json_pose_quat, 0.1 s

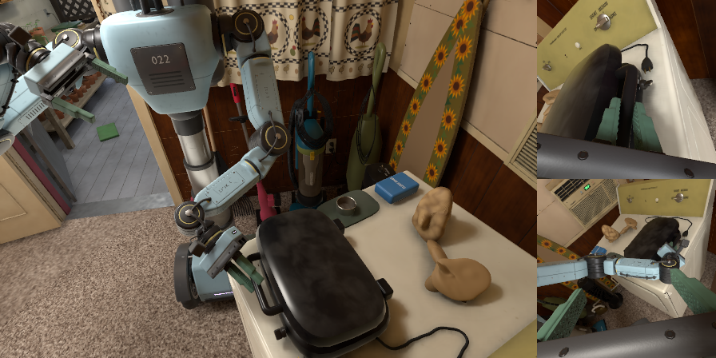R 327 -75 465, 24 82 -52, 88 -41 -25, 110. L 585 177 109, 64 64 -43, 17 -67 -72, 18. Camera 928 214 702, -76 4 -65, 11 99 -7
{"right": {"position": [0.327, -0.075, 0.465], "rotation": [0.347, -0.767, -0.418, -0.342], "gripper": 0.110}, "left": {"position": [0.585, 0.177, 0.109], "rotation": [0.403, -0.845, 0.064, -0.347], "gripper": 0.018}}

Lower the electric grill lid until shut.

{"right": {"rotation": [0.348, -0.767, -0.417, -0.342]}, "left": {"position": [0.585, 0.175, 0.093], "rotation": [0.409, -0.843, 0.069, -0.342], "gripper": 0.016}}
